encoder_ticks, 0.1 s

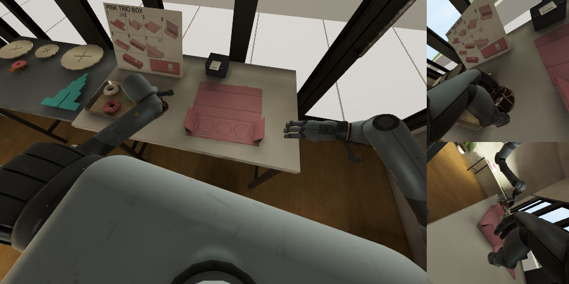R joints 7 61 -15 112 113 -64 -92, 477 -198 98, 30 37 -88, -26 92 29, 42, tips 16 18 123, 26 76 125, 6 76 124, -15 76 121. L joints -17 51 -7 131 14 -83 66, 437 391 93, -4 0 -100, -81 -59 3, 53, tips 17 -11 124, 27 -81 125, 6 -80 125, -15 -75 121. Torso joints 679. Base. Head 19 64. Camera 108 20 612, 41 14 -90, 32 -95 0
2132,2747,1874,3321,3330,1321,996,42,16,18,123,26,76,125,6,76,124,-15,76,121,1854,2628,1973,3535,2203,1107,2795,53,17,-11,124,27,-81,125,6,-80,125,-15,-75,121,679,0,0,2048,2262,2778

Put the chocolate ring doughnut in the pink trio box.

2132,2748,1874,3322,3331,1321,996,42,16,18,123,26,76,125,6,76,124,-15,76,121,1929,2613,1886,3558,2180,1035,2823,52,17,-12,124,27,-80,125,6,-81,125,-15,-75,121,679,0,0,2048,2262,2777
